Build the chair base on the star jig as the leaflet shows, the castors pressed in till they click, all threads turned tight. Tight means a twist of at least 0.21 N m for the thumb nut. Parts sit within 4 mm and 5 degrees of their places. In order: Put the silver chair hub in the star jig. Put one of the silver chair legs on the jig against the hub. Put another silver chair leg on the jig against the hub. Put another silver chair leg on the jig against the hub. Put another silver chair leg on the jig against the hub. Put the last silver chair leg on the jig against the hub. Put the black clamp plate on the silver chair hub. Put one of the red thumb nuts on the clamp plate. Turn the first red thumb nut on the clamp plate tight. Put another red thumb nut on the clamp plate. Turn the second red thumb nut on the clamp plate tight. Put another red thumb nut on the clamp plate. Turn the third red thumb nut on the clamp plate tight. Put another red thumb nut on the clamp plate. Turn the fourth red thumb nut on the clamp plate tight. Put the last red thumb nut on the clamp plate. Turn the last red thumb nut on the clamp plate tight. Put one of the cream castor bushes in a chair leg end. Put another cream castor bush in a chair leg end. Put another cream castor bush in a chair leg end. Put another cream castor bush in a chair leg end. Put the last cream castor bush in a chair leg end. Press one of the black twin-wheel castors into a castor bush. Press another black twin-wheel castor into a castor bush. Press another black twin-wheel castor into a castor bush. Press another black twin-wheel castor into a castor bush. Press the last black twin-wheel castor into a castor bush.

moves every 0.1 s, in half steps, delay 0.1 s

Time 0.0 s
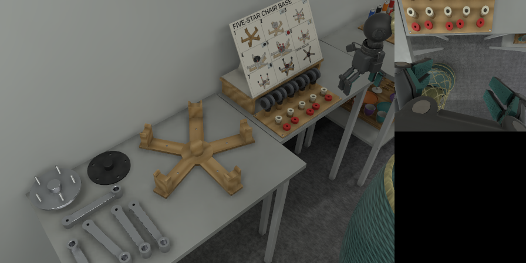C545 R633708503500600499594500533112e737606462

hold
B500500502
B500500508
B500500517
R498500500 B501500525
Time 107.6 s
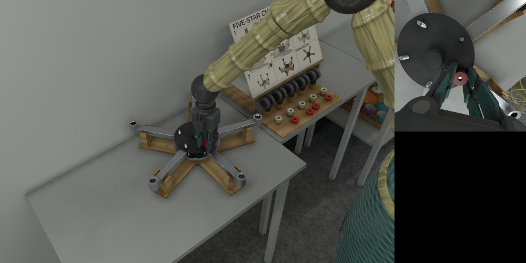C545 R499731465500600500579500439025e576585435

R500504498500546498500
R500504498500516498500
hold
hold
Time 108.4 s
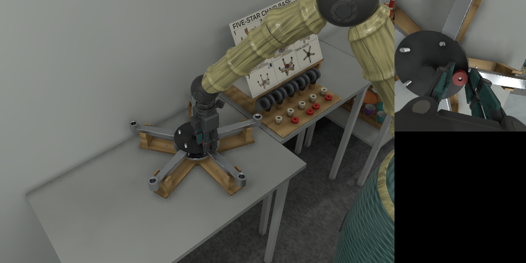C545 R499731465500600500550500414038e571586425

R500500498500482500500
R500500498500448500500e519496547
R500500500500416500500
R500500502500398500500
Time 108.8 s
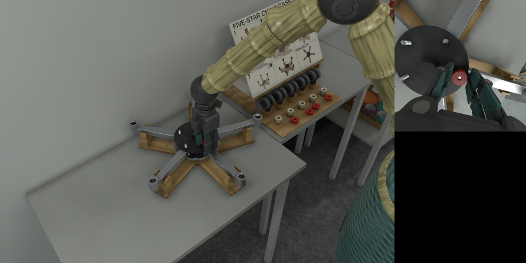C545 R499731465501600500565500424037e573585429

R500500500500392500500e534506587
R500500500500392500500
R500500502500390500500
R500498500500390500500e534520591
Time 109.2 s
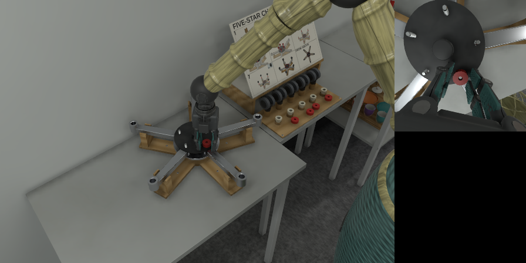C545 R499731465501600500600499494037e580586447

R500498498500392500500
R500500500500392500500
R500500500500392500500e530538586
R498500500500392500500
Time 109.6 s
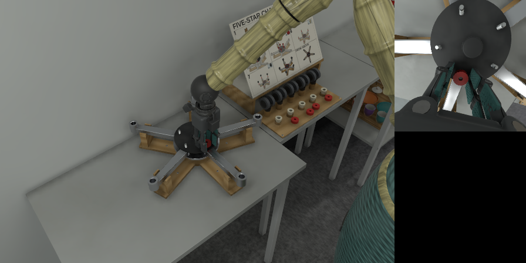C545 R499731465500600500571500571037e587591466

R500500500500390500500
R500500500500390498500e525548577
R500500498500392498500
R500502500500390500500
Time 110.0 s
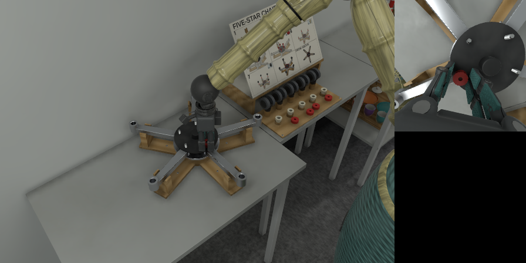C545 R499731465500600500495500600037e593601484

R500500500500390500500e519552561
R500500498500392500500
R500500500500390500500
R500500500500390500500e512552548
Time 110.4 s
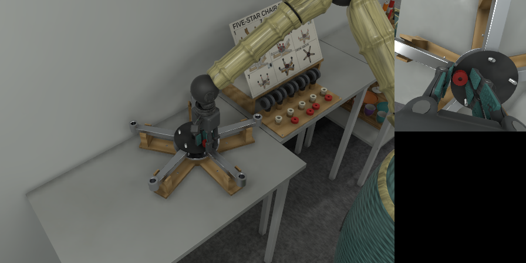C545 R499731465500600500422500563037e597612497

R500500500500392500500
R500502500500394498500e508546537
R500500498500394498500
R500500498500396500500e509540529
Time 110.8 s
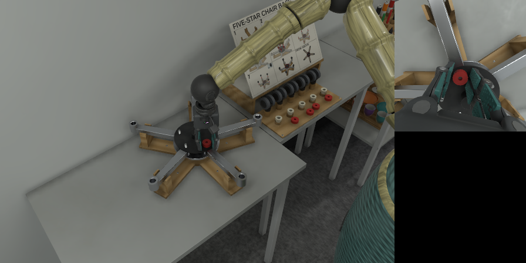C545 R499731465500600500401501485037e600622506

R500500498500404500500
R500502500500428500500
R500500500500456500479e505518513
R500500498500480500500
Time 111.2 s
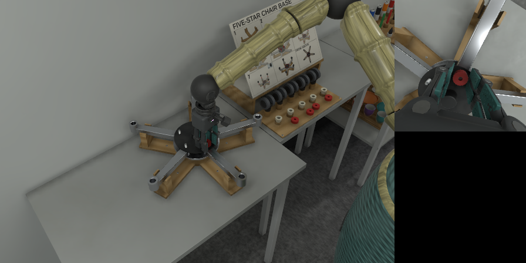C545 R499731465500600500433500426037e601629511

hold
hold
R500500500500512500500
R500500500500540500500
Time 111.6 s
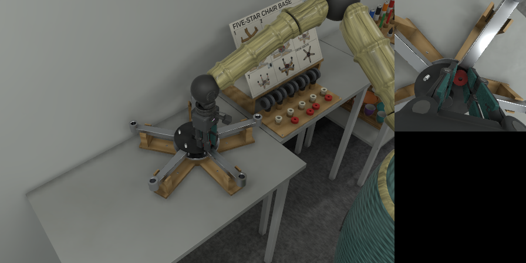C545 R499731465500600500440500420025e601630512

R500500500500568500500e498478486
R500500500500590500500
R500500500500602500500e493462473
R500500500500606500500
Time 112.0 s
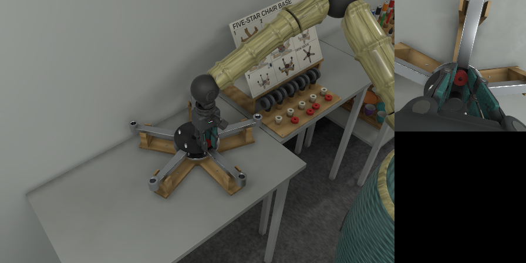C545 R499731465501600500406501465025e600623507

R500500500500608500500e492458467
R500500500500610500500
R500500498500608500500e489454458
R500500498500608500500
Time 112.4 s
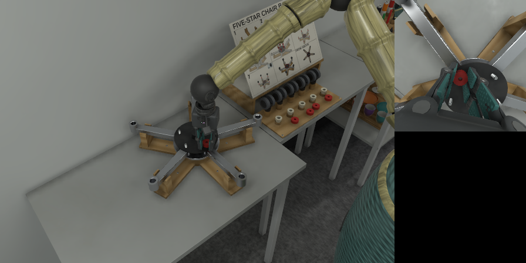C545 R499731465501600500406501535025e598616501

R500500498500608500500e486452450
R500500498502608500500
R500500498500608500500e481452441
R500500498500606500500
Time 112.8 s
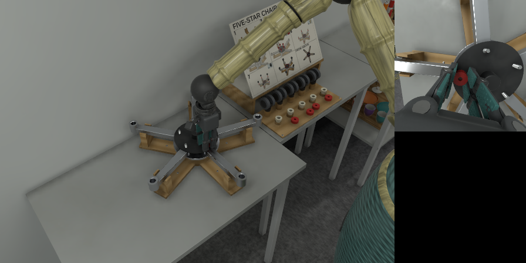C545 R499731465500600500463500593025e595605490

R500500498500608500500e476456433
R500500498500608500500
R500500498500606500500e473460424
R500500498500606500500
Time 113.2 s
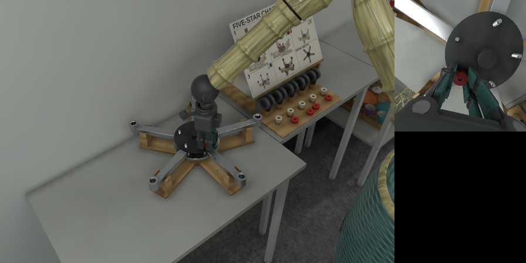C545 R499731465500600500542500591025e591596475

R500502498500608500500e469468418
R500502498500608498500
R500502498500608498500e468478416
R500502498500606498500
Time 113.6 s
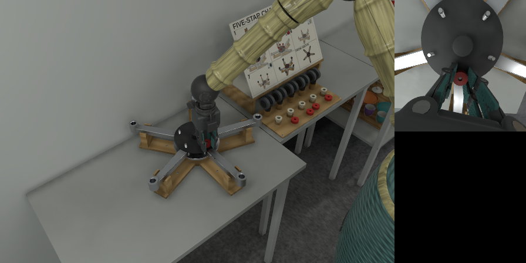C545 R499731465500600500598500521025e583587453

R500502498500608500500
R500502498500606498500e464490413
R500502498500604498500
R500502498500590498500e469500426
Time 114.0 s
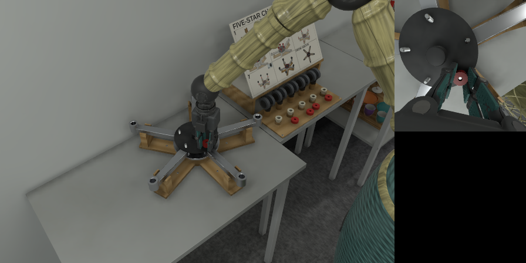C545 R499731465500600500587500451025e577585439

R500502498500570498500
R500502498500536498500
R500502498500510498500
hold
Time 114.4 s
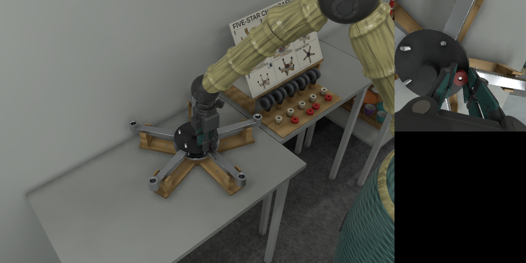C545 R499731465500600500551500414025e572585427

hold
R500502498500498498512
hold
hold
